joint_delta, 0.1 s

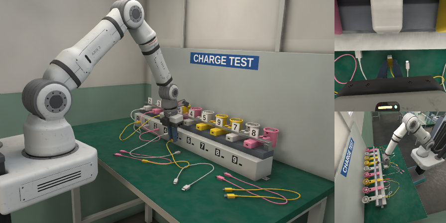R joints 1 43 106 -2 22 7, 622 -16 50, 16 -2 -99, -11 -99 0, 15. Torso joints 533. Base. Camera -308 -822 472, 72 66 -23, 68 -73 2

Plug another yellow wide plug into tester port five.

R499508482488512543485 B500500500
